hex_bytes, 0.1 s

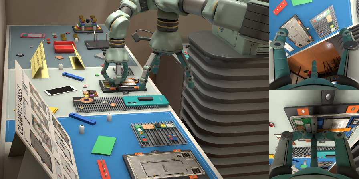R -33 674 1634, 3 99 -14, 94 -7 -32, 4, tips 0 -13 132, 10 6 132, -5 2 131. L 109 475 1203, 0 100 0, -22 0 97, 142, tips 0 82 147, 71 -41 147, -71 -41 147. Base. Camera 696, 2 39 92, 100 -6 0

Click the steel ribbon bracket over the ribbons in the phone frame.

800800800800800800FFF800800800800800800800800800800800800800800800000800800800800800800800800800800800800
